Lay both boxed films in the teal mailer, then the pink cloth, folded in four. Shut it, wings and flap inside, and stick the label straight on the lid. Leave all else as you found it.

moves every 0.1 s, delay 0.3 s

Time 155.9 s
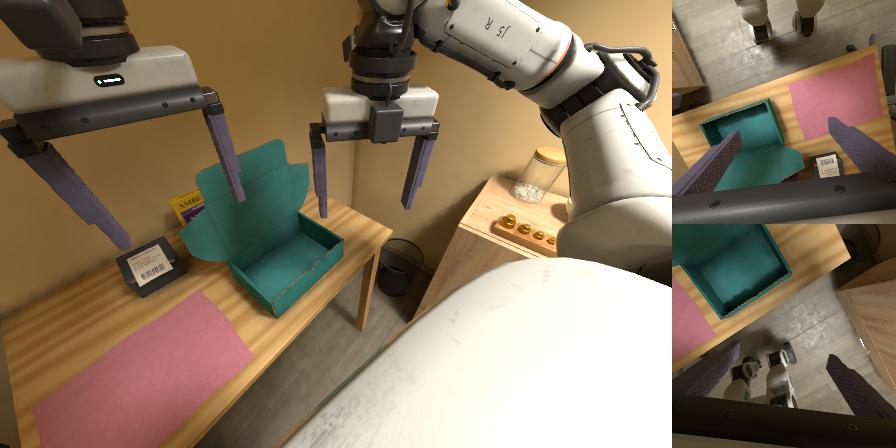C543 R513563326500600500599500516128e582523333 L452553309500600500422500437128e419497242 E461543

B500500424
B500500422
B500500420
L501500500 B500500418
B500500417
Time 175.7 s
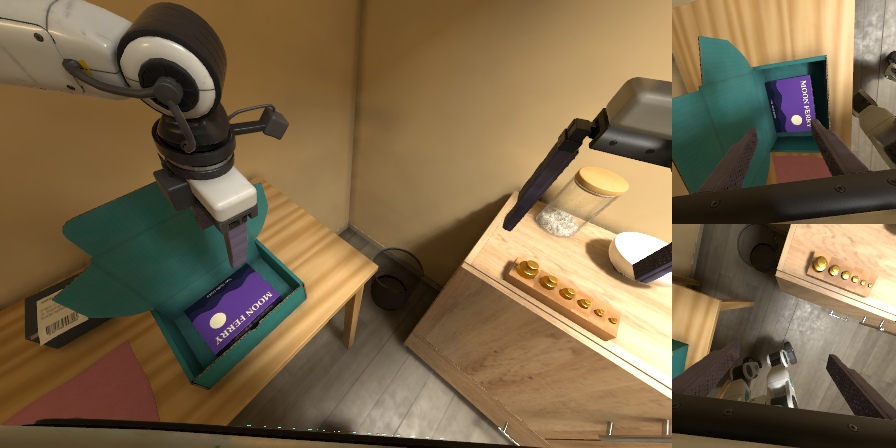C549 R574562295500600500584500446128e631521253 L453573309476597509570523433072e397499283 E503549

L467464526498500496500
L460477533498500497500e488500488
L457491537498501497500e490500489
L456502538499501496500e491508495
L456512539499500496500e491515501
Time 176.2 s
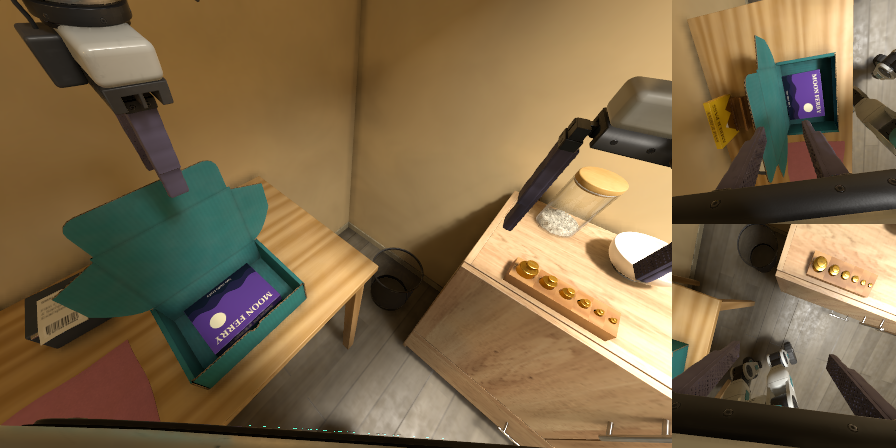C549 R574562295500600500584500446128e631521253 L438550321484599505571515431053e389498274 E503549

L456519538499500497500e494515505
L456524536499501497500e496515506
L457527535500501497500
L458530533500500497500
L458533531500500497500
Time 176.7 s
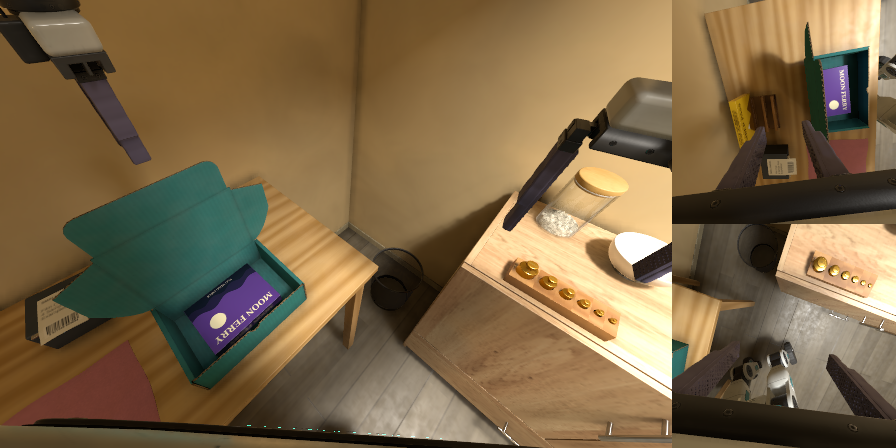C549 R574562295500600500584500446128e631521253 L414556340493600502571507430053e385505274 E503549

L459537529500501498500
L462540526500501499500
L468541522500500499500
L475540517500500499500
L484534511
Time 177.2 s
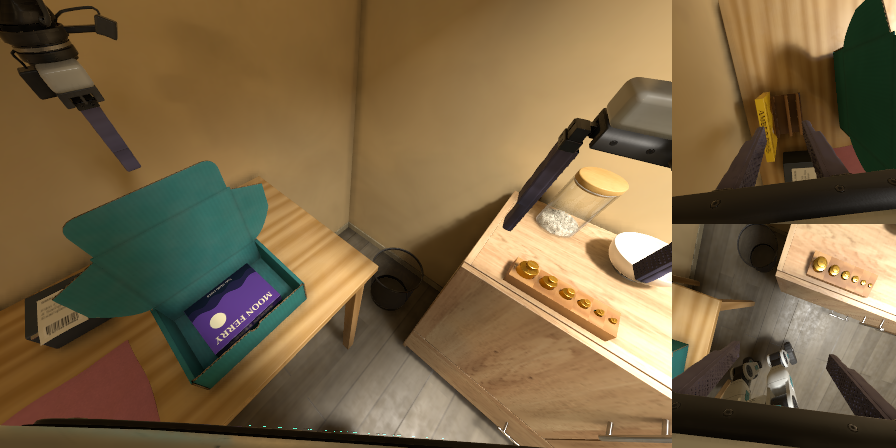C549 R574562295500600500584500446128e631521253 L393574356499600500570501429053e387515282 E503549

L491526506
L496514503
hold
hold
hold
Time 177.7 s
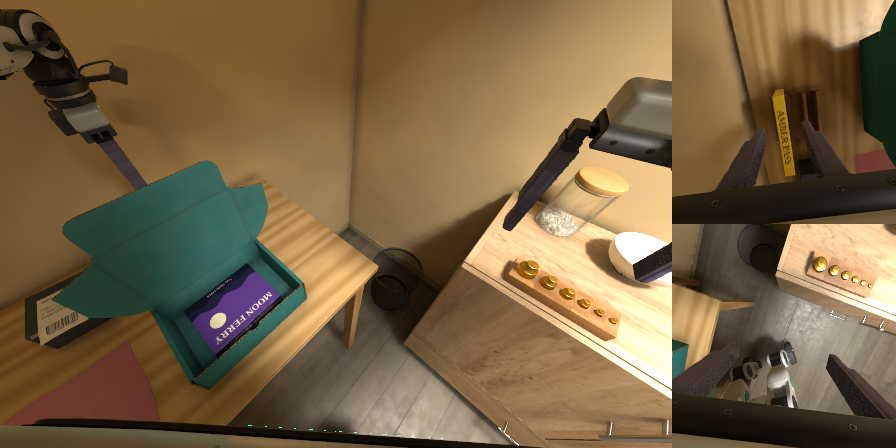C549 R574562295500600500584500446128e631521253 L385590361500600499570499429053e390522287 E503549

L500508500
L500517501
L500527502
L500532503
L500532502
L500529501
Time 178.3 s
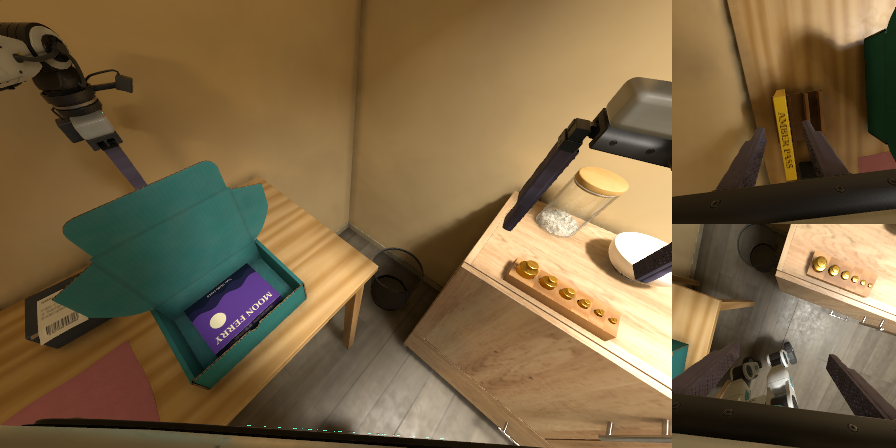C549 R574562295500600500584500446128e631521253 L385595362500600500570500429053e390525287 E503549

L500522500
L500516500
L500508500
hold
hold
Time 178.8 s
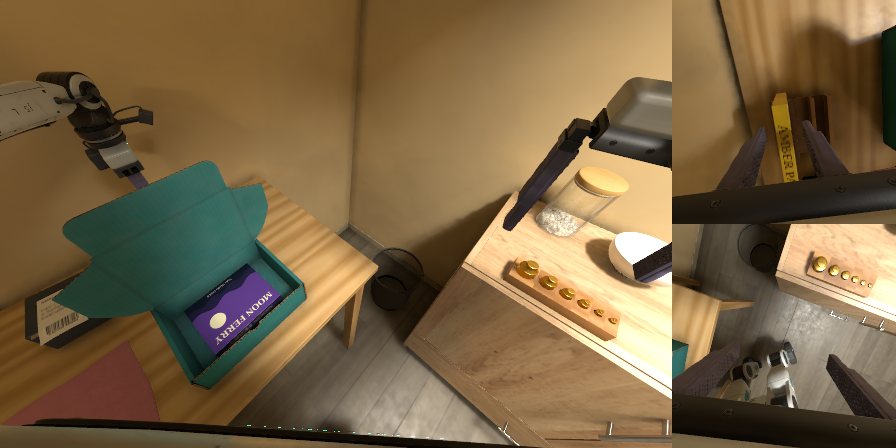C549 R574562295500600500584500446128e631521253 L385610362500600500570500429053e391532288 E503549

L500500500500500500460
L500500500500500500460
L500500500500500500460
hold
L500500500500500500460
L500500500500500500476
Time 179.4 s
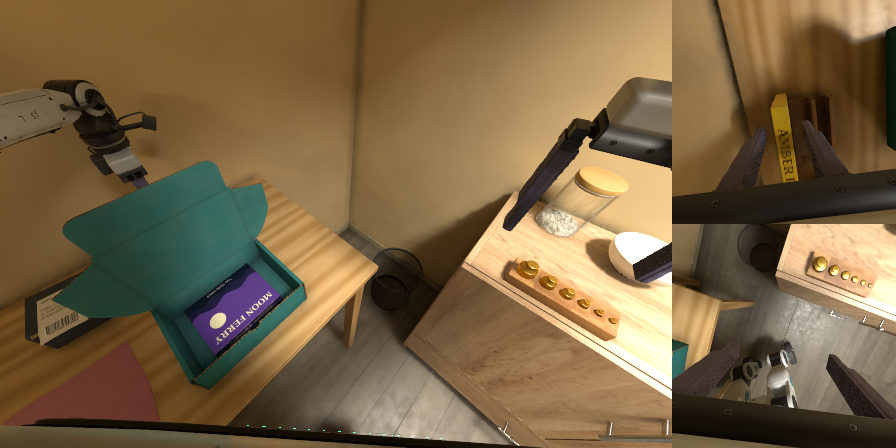C549 R574562295500600500584500446128e631521253 L385611362500600500570500429045e391532288 E503549

hold
hold
L500492500
L500483500
L500473500
L501465500
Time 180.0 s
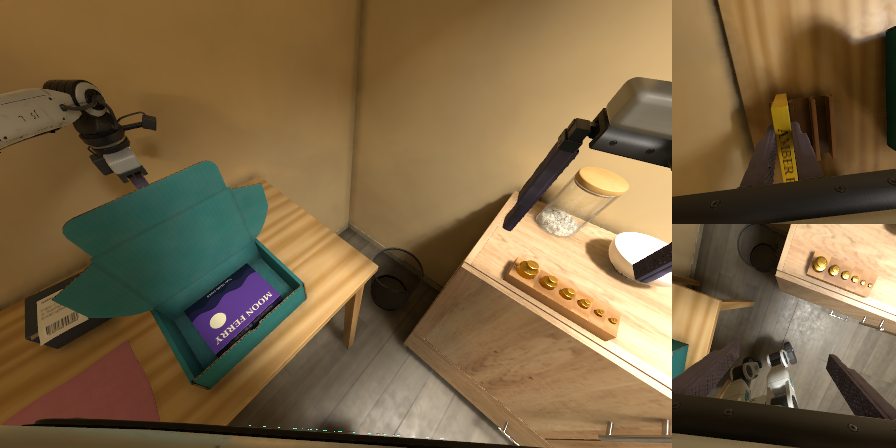C549 R574562295500600500584500446128e631521253 L385610362500600500570500429022e390531288 E503549

L506457497
L513452493501500501500
L519449490502500502500
L524449488502500503500
L528451486502500503500e496475487
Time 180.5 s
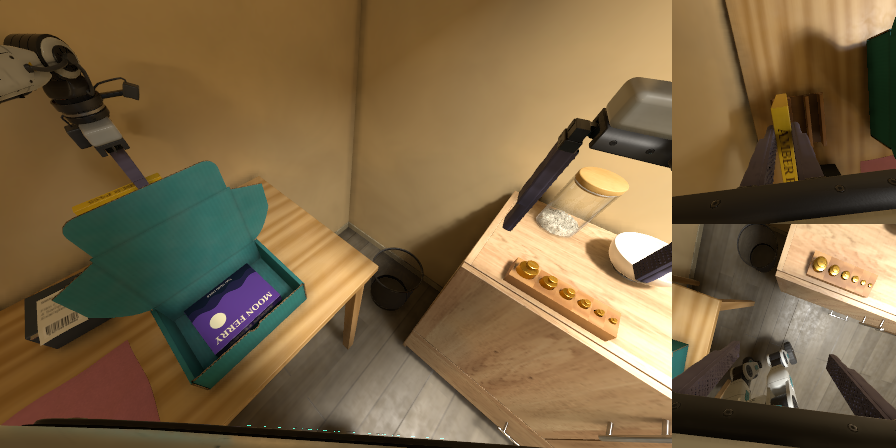C549 R574562295500600500584500446128e631521253 L388590361499600501570501429022e388523285 E503549

L529453485503499503500e498475488
L531454483503499503500
L533456483503500504500
L534457483504500504500
L536458482504500504500
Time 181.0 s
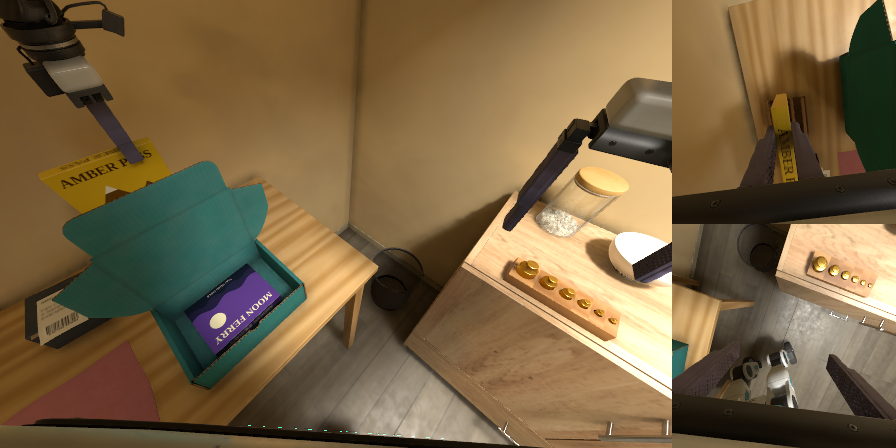C549 R574562295500600500584500446128e631521253 L402563353493600507570510430022e386510278 E503549

L537460481504500505500
L538461480504500505500
L539464479504500504500e518469494
L541467478504500504500e523462489
L542471476504499505500e526464488
